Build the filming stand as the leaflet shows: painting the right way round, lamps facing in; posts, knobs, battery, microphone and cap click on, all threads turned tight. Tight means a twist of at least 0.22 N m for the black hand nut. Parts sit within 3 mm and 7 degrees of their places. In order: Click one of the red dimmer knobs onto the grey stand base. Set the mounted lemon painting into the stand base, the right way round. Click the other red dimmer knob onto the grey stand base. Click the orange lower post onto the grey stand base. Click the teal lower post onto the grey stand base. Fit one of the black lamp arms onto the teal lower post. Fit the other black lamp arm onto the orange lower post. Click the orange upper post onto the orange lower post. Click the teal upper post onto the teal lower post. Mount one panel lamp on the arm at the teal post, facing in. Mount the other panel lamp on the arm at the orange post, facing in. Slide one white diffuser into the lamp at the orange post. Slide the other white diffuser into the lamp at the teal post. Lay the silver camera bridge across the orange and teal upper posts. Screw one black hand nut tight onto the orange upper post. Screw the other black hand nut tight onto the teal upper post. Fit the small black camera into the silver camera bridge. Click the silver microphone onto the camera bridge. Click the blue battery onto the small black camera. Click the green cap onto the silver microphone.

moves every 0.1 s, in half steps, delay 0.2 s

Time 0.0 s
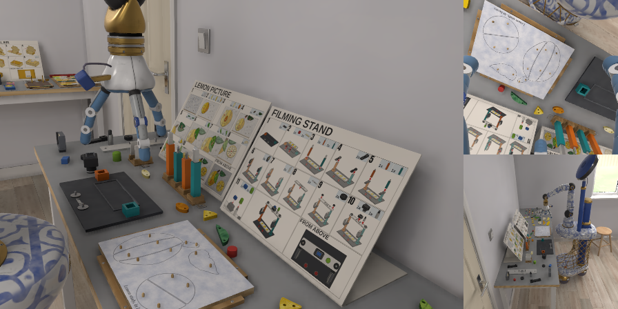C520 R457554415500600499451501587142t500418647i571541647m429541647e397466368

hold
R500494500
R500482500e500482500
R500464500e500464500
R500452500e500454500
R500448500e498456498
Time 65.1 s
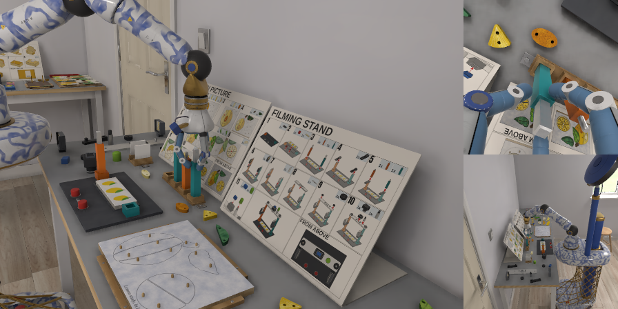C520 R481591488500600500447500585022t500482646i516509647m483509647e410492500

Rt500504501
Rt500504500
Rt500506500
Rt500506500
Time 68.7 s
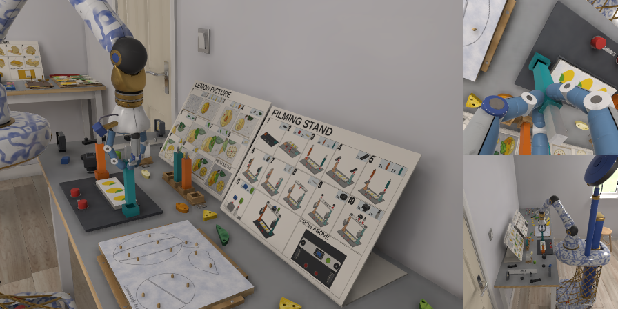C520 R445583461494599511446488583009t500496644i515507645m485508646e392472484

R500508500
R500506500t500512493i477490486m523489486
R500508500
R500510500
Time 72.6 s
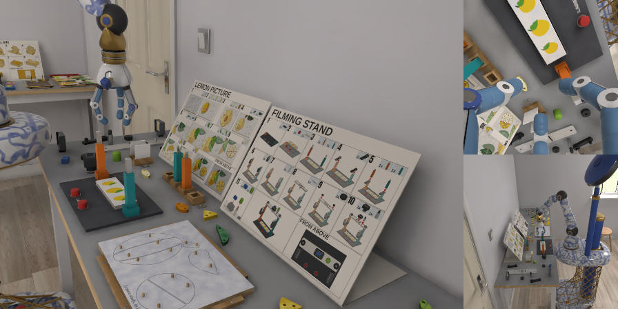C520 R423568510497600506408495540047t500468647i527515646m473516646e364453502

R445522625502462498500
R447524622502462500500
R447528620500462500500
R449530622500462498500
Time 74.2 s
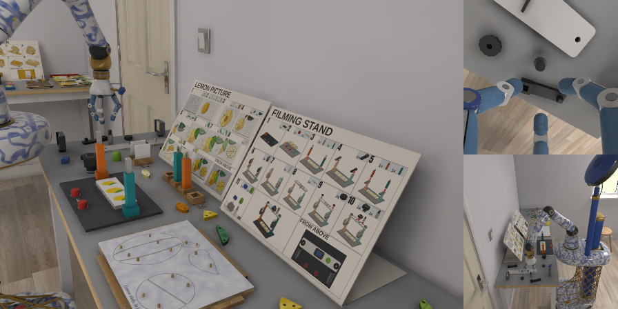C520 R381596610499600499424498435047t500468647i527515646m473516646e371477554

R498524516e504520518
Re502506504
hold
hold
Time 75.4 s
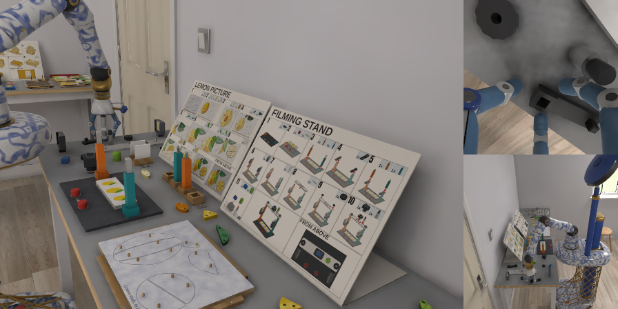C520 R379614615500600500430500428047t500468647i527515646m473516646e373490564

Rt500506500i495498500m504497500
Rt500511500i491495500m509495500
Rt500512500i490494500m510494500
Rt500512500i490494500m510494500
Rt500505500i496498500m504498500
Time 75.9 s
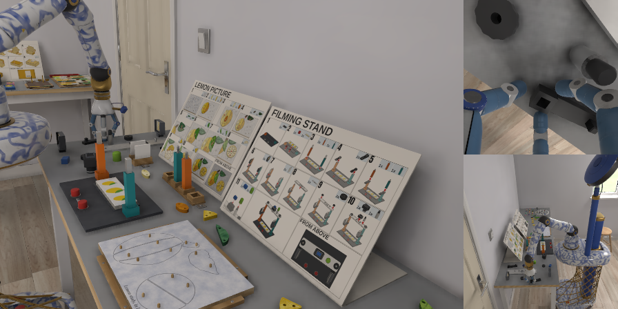C520 R379614615500600500430500428031t500478647i521512647m479512647e373490564

Rt500503500i499500500m501500500
Rt500504497i492496496m508496496
Rt500511493i483491490m518491490
Rt500517490i475487484m525486484
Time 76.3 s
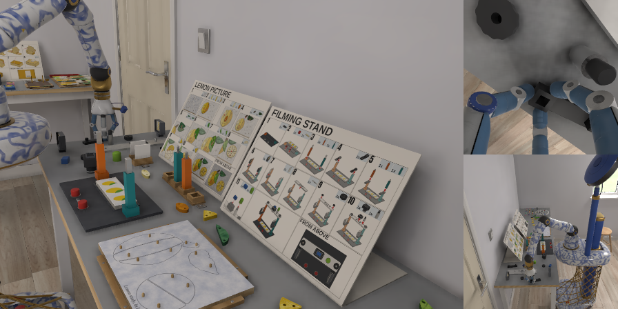C520 R379614615500600500430500428023t500483647i519510647m481510647e373490564

hold
R500484500i476488486m524488486
R500460498500504500500
R505434487500520500500m524489486
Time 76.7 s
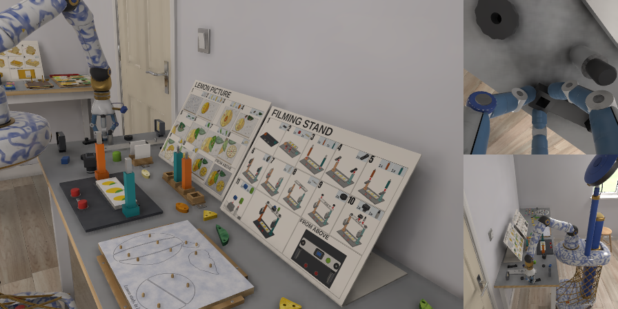C520 R379613615500600500430500428019t500486645i517508646m482508646e373489563

R511416475500546500500
R520416458500568500500e471432453
R526428441498580500500e470436451
R529446430498584502500e477446454
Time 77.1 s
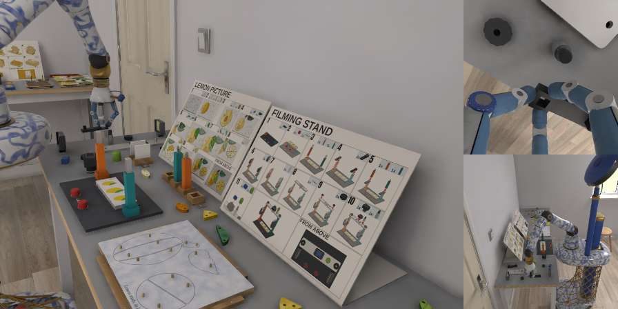C520 R381598610500600501412501452019t500486645i517508646m483508646e369476555

R532462426498586502500e483456458
R532476424498584500500
R532482426498584500500
R530486428498586500500
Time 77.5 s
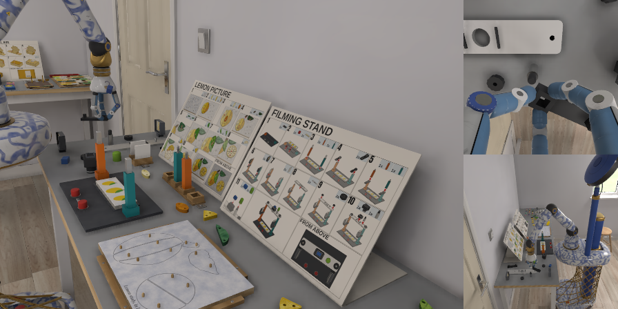C520 R388589595500600501401500511019t500486645i517508646m483508646e365466546

R529488430498584502500
R527488433498584500500
R527486435498584500500
R527488435498584500500
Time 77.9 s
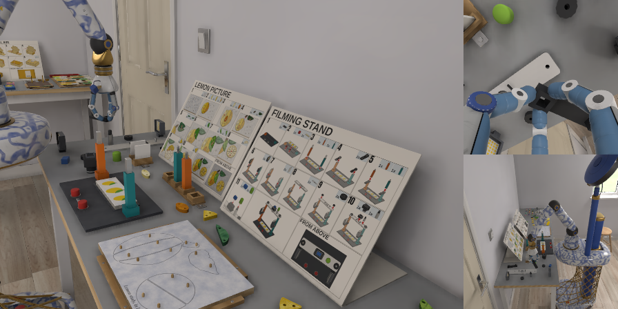C520 R394586580500600501426500568019t500486645i517508646m483508646e363462539

R525488437500582500500t500514493i476490486
R526488439500584500500
R526488439498584500500
R526488441498582500500e489494491
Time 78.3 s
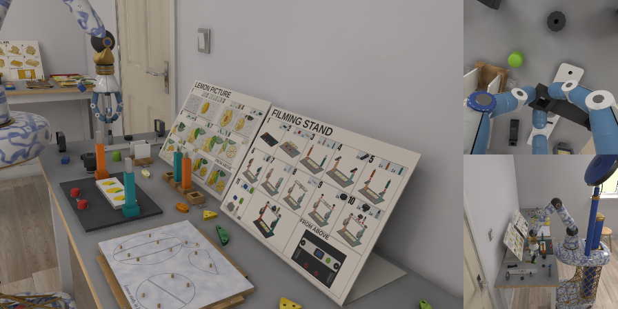C520 R400584567500600501480499598019t500486645i517508646m483508646e361458534

R526488441500584500500
R524488439500584500500
R526488441500584500500
R526490441498584500500
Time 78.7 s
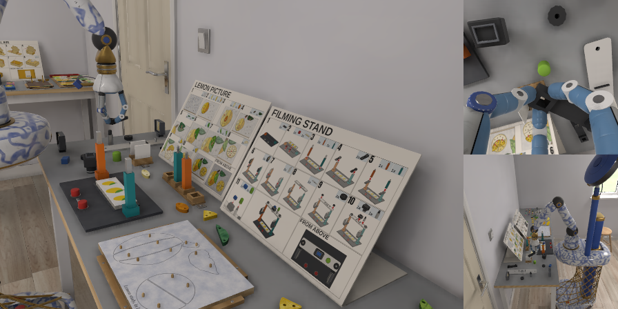C520 R405582554500600501541499591019t500486645i517508646m483508646e359457531

R524490441498584500500
R524490441500584500500
R524488441500584498500
R526488441500584498500
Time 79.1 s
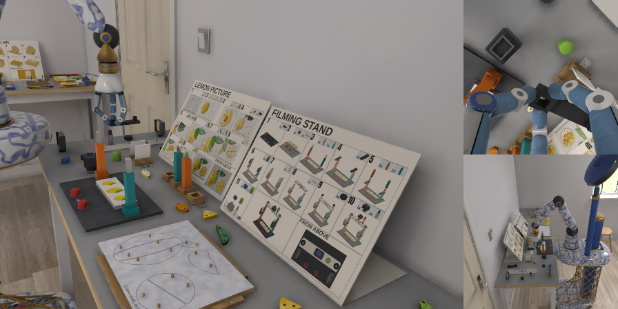C520 R410580542500600501587500550019t500486645i517509646m483508646e359456529

R524488441500584500500m525490486
R524490439500584500500e507504507
R526488439500584500500
R526488439498584500500
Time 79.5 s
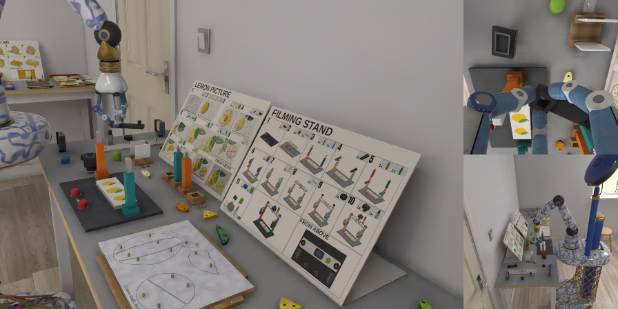C520 R415577530500600501600500490019t500486645i517509646m483509646e360456528

R525488437498584498500
R525488437500584498500
R525488437500584498500
R525488435500582500500
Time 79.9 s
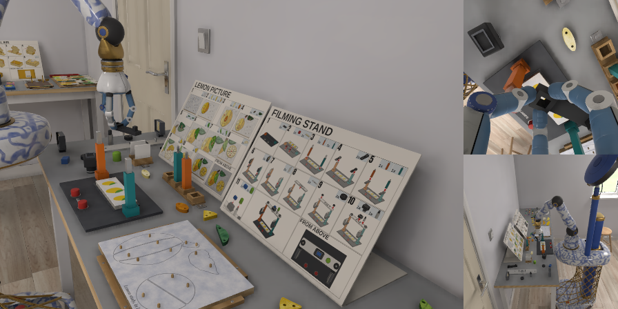C520 R421575517500600501575500434019t500486645i517509646m483509646e363457529

R527488433500584500500
R529488432500582498500
R529488430500584498500e538528518
R528486428500584498500i475490485m525489485
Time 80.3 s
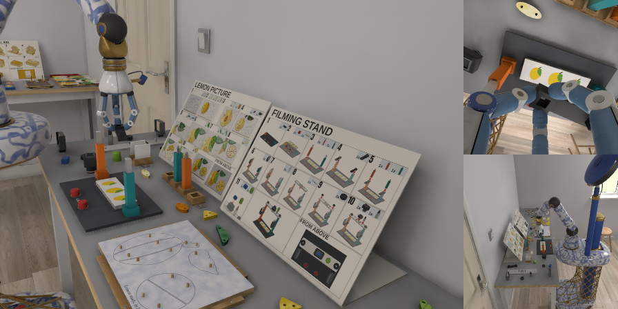C520 R427572503500600501522501403019t500486645i517509646m483509646e370461531

R530486424500584500500
R532486420500582500500
R533486416500582498500
R535490412498580498500
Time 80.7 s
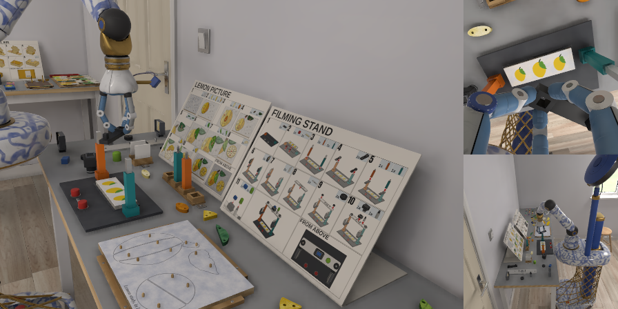C520 R434570487500600501461501408019t500486645i517509646m483509646e380468533

R538494405498578498500
R533506418500558500500
R524524441500530500500
R512526466500510498500
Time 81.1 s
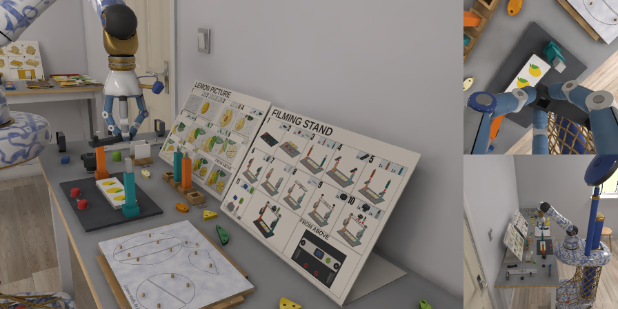C520 R442569468499600500419500441019t500486645i517509646m483509646e394477527

R505514487t500512494
hold
hold
hold
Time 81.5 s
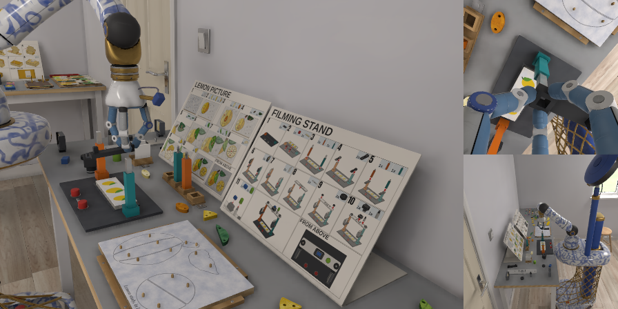C520 R443572464500600501417500445019t500486645i517509646m483509646e398480524

R500502500
R500506500498500502500
R500510500498500504500
R500512502e511516505
R500512502500498504500
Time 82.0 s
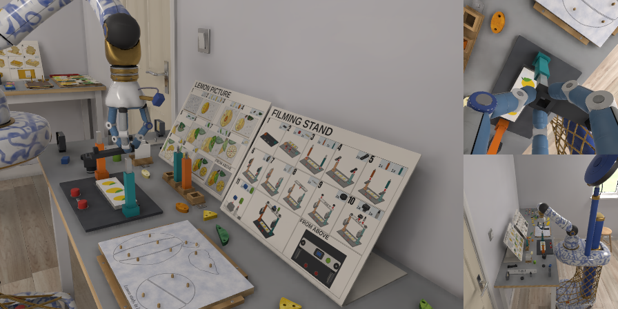C520 R443573464499600500417499445019t500486645i517509646m483509646e399481524

R498510502500498504500
R498510500500500504500
R500508500
R500506500
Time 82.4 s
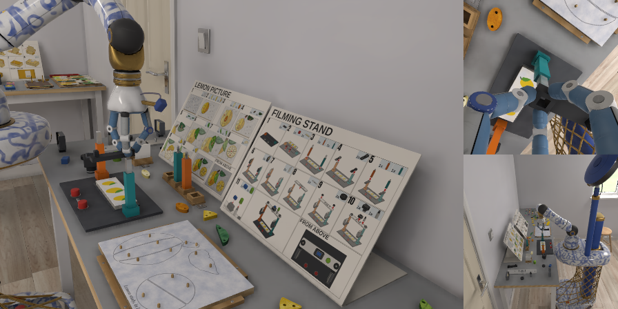C520 R443576465497600500417497444019t500486645i517509646m483509646e400483524

R500504500
R500504500
R500506502
R500508502i474491485m526490485
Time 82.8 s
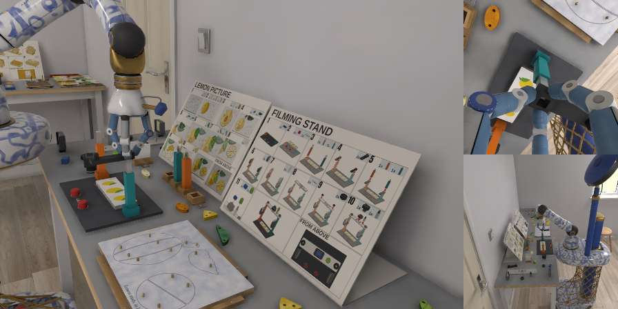C520 R443577465496600500417497444019t500486645i517509646m483509646e401484524

R500510500
R500510500
R500510500
R498510500
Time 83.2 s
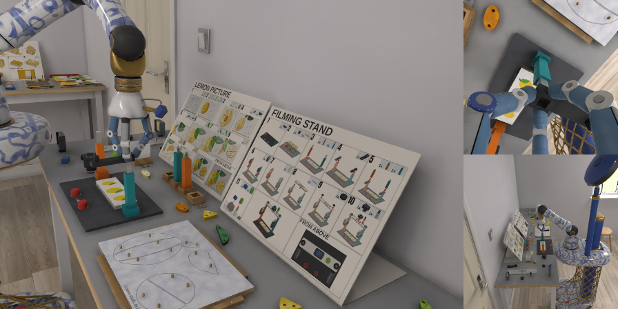C520 R443579465496600500417497444019t500486645i517509646m483509646e402485524

R498512500
R500512500
R500510500
R500510502
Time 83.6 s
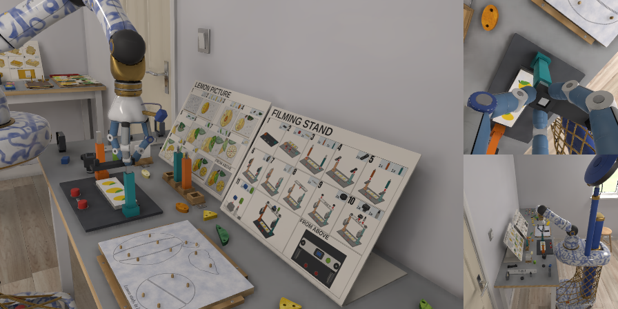C520 R443581465496600500417497444019t500486645i517509646m483509646e402486524

R498510500
R498512500
R498512500
R500510502
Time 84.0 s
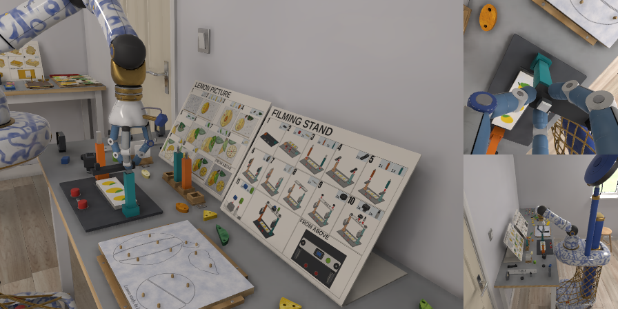C520 R443583465496600500417497444019t500486645i517509646m483509646e403487524

R500508502
R498506500
R498504500
hold
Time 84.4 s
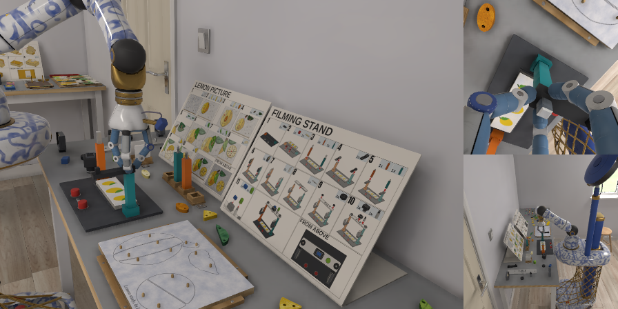C520 R443586465496600500417497444019t500486645i517509646m483509646e404488524

R500500500
hold
hold
Rt500511495m527490484
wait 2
R498500502t500507497i482493492m518493491
Rt500502499i495498498m505498498
Rt500499500i500501500m499500500
Rt500499500i501501500m499501500
R500500500500500502500t500498500m498501500
R500500500t500498500i501501500m498501500
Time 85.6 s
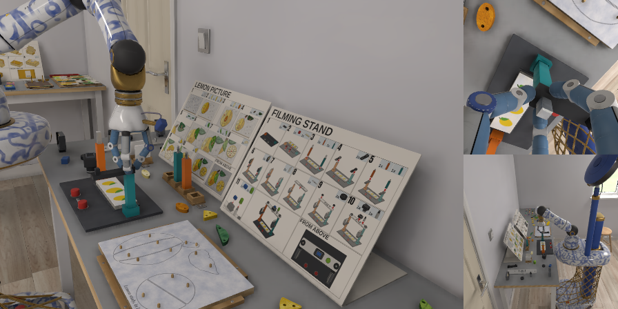C520 R443586465496600500417497444023t500484645i520510646m481510646e403488524

Rt500491500i505504499m494504500
Rt500487501i510507500m492505501
Rt500488501i509507500m494505500
Ri504503500m496503500
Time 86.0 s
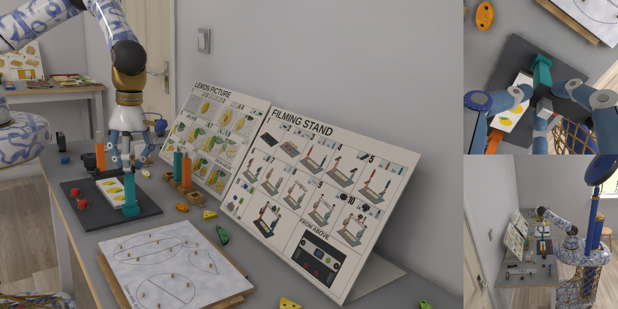C520 R443586465495600500417496444035t500476646i524513646m477513646e404488524

Ri500501500
Rt500499500
Rt500499500
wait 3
R500490500
R500468502
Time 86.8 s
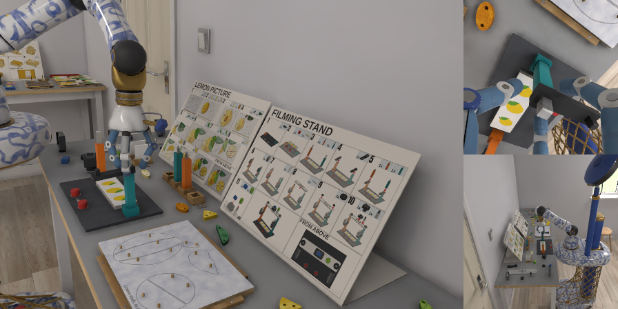C520 R443586465495600500417496444047t500469646i528516646m473516646e404488524

R501448512500494500500
R507436542500482500500
R512440577500466500500
R516470607502450500500
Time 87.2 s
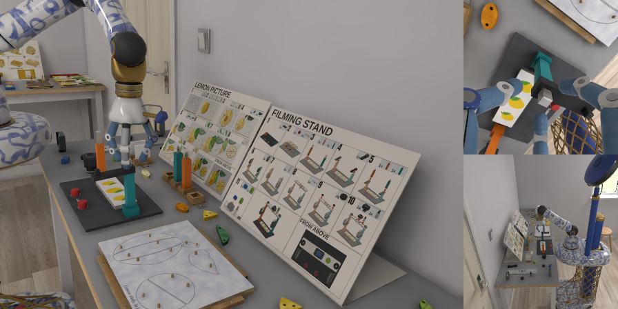C520 R443578467496600500419496442047t500469646i528516646m473516646e399483526

R515504623502440500500
R518522631502432500500
R518526631504430500500e471500543
R518528631504430502500
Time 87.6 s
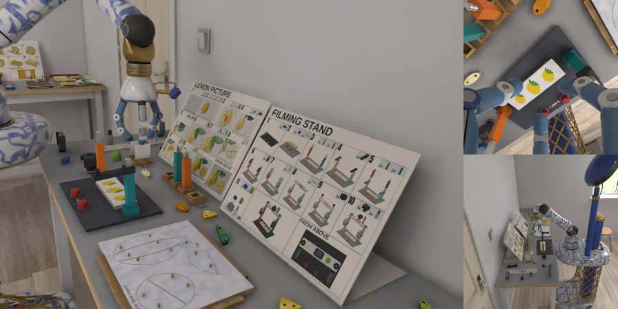C520 R446574489497600499446497416047t500469646i528516646m473516646e389477536

R518530627502434500500
R515534623502442500500
R514538607504452500500
R510540577504468500500
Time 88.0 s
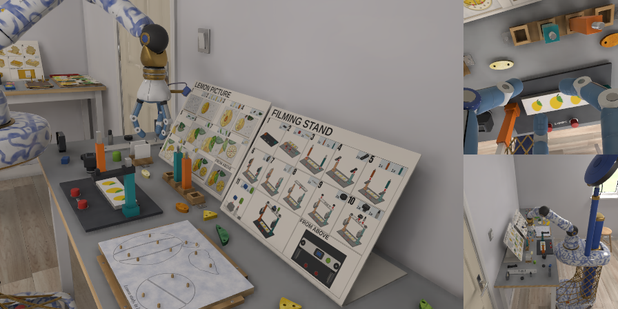C520 R450580517497600499494499400047t500469646i528516646m473516646e385480545

R505534546502484500500
R502520518
R500506504
hold
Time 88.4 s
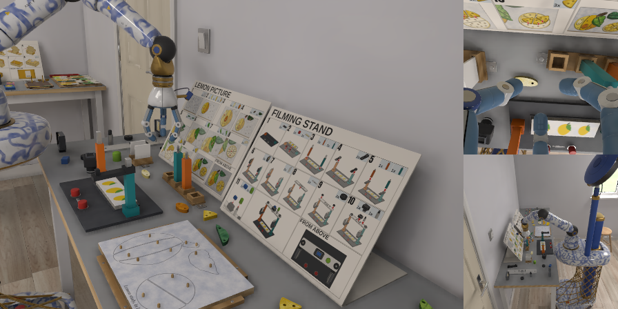C520 R451587532497600499514500401047t500469646i527516646m473516646e386484548

hold
B500502500
B502510500
B504521500
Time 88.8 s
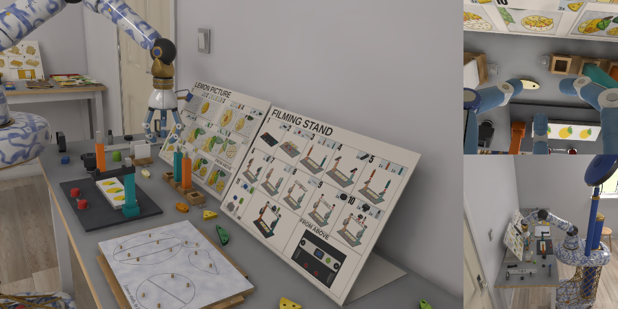C520 R451588532497600500514500401047t500469646i527516646m473516646e386484548

B505526500
B504522500
hold
hold
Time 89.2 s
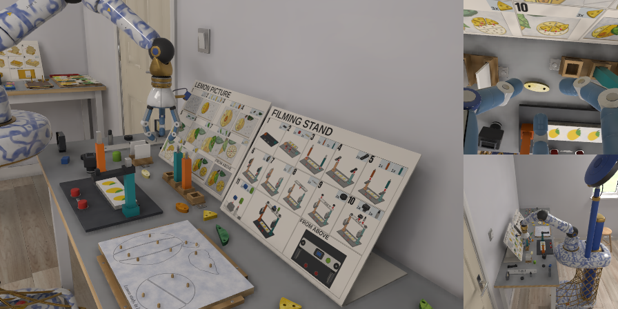C520 R448588540497600500514500401047t500469646i527516646m473516646e382483557

hold
hold
R489498527500490500500
R478498553500478500500
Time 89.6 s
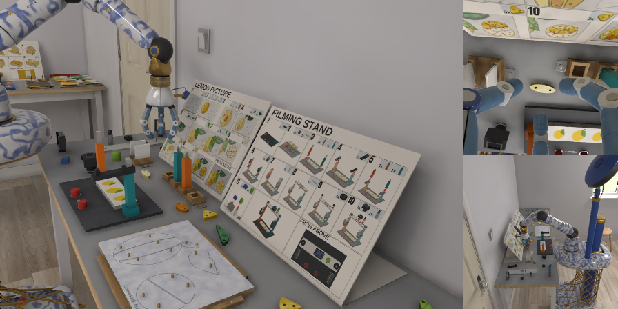C520 R448588541497600500514500401047t500469646i527516646m473516646e382483557

R463498589500466498500
R456498613500456498500
R452498628502450498500
R458502633502448500500
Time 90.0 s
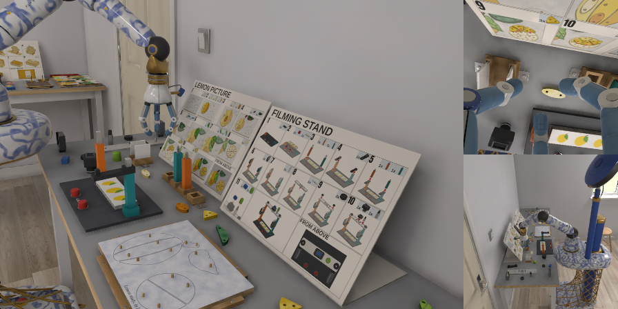C520 R442587555498600499532500405047t500469646i527516646m473516646e374481562

R475512638500448500500e472526541
R497522637500448500500e495548545
R526534630500450500500
R553544617502452500500
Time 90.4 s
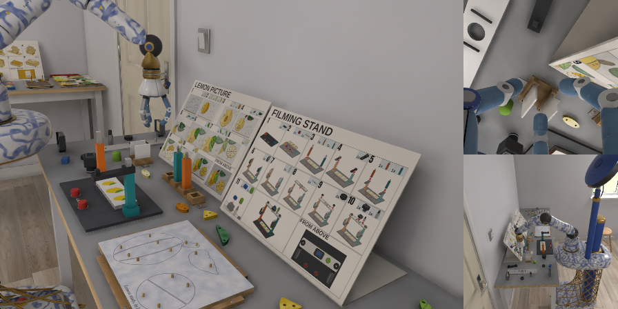C520 R434589582499600499565499424047t500469646i527516646m473516646e368485571

R579550596502450500500
R590548569504448500500
R574542532504458500500
R551534503504472500500
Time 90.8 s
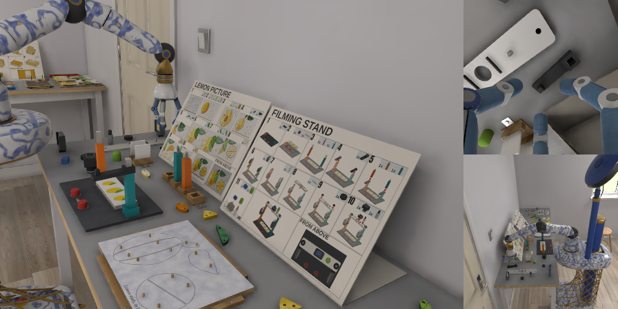C520 R447597606500600498588499453047t500469646i527516646m473516646e382508574

R525518493504486500500
hold
hold
hold
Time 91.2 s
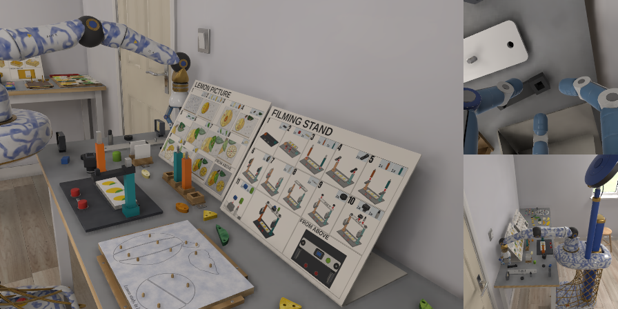C520 R456603608500600499595500470047t500469646i527516646m473516646e388516571

hold
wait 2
R502500500
hold
hold
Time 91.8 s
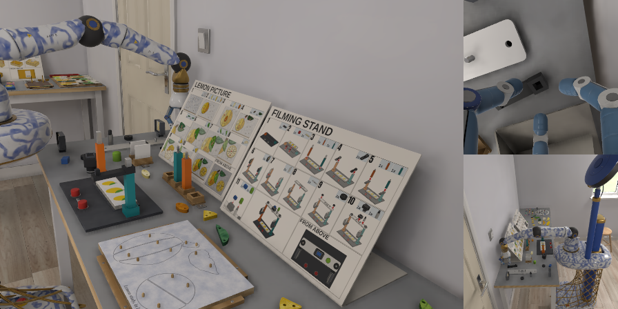C520 R456603608500600500595500469047t500469646i527516646m473516646e388516571

hold
R499522494
R497544490
R497554492
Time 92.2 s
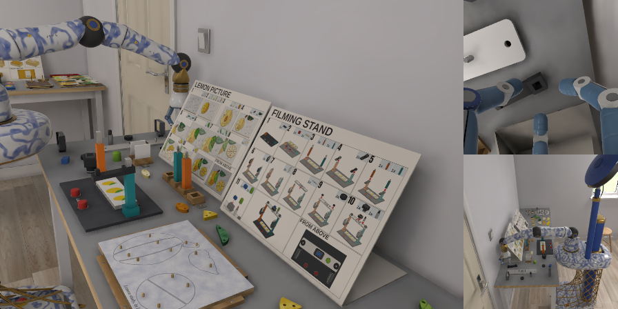C520 R456605607500600500595500469047t500469646i527516646m473516646e389516571

R498548496
R500530498
hold
hold
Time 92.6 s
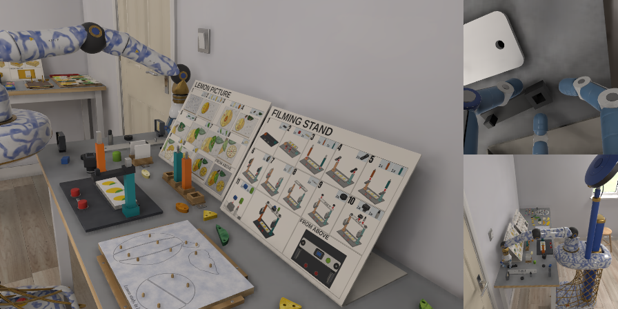C520 R456614606500600500595500469047t500469646i527516646m473516646e390521571

hold
Rt500505500i496497500m504498500
Rt500511500i491495500m509495500
Rt500511500i490494500m510494500
Rt500512500i490494500m510494500
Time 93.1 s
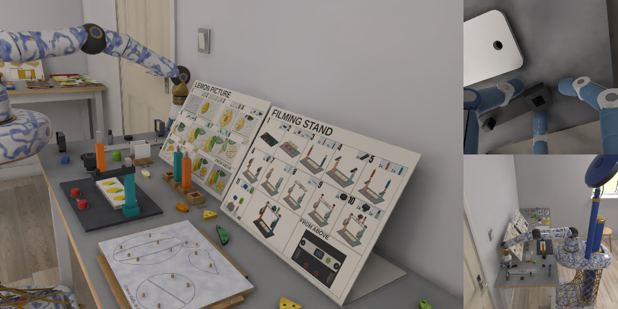C520 R456614606500600500595500469039t500473646i524514646m476514646e390521571

Rt500502499i498499499m502499499
Rt500507496i491495495m510494494
Rt500514492i484491490m518488488
Rt500518491i481489488m522485486
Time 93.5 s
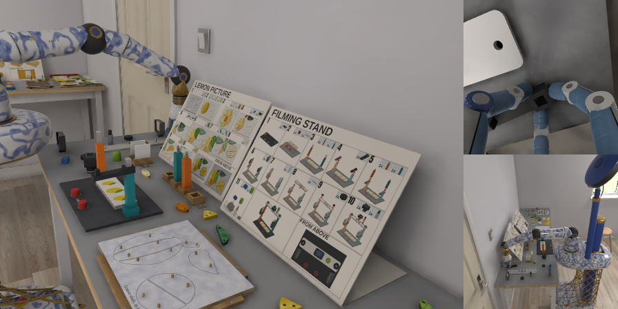C520 R456614606500600500595500469025t500480646i516509645m482512646e390521571

R494490501500504500500t500514493i486492492m517487490
R482472502500508500500t500511495i490495495m513489493
R461450496500512498500
R438430487500518498500t500512495m514488492e434402523
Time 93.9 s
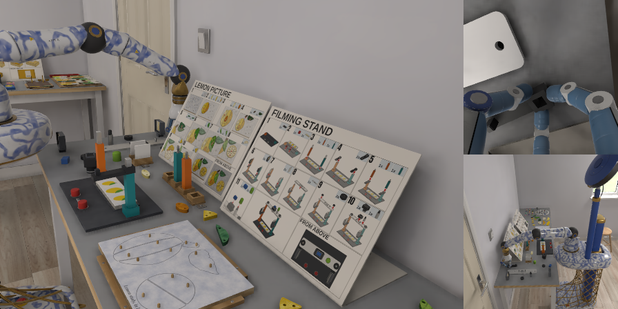C520 R454612606500600500594500467021t500481645i514508644m483511645e388518572

R428424464498518498500i490494494
R432430431498514500500t500514493i487493493m517487490
R439438404498508502500t500516492i485492491m519486488
R448444393498504502500t500517491i484491491m520485487
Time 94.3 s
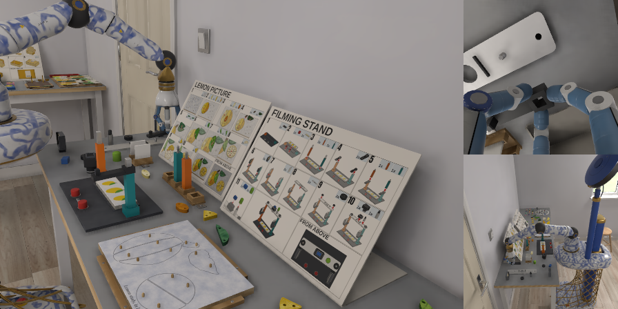C520 R440598599502600500590499456021t500480646i514508644m483511645e374495573

R452448389
R455452384498502502500
R457454384
R457454384
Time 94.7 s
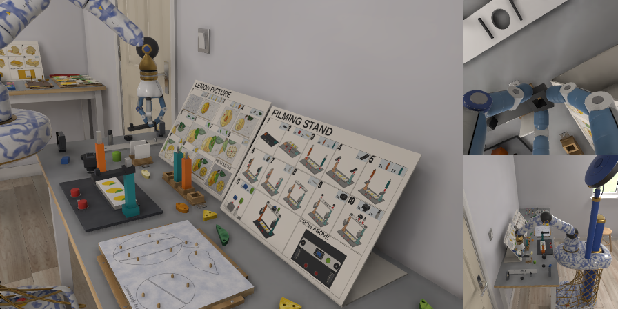C520 R430587576502600501589499455021t500481645i513508644m483511645e366475562

R455456384
R457456382m519484487
R457458380
R455462380e464458431
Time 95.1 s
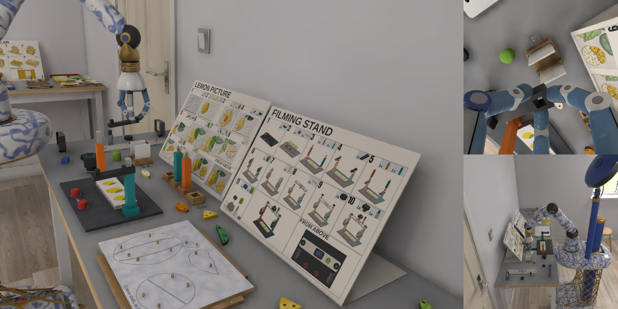C520 R421578551501600501589499455021t500481645i513508644m483511645e360462547

R455470382498502502500
R457480386
R465492401
R476508432
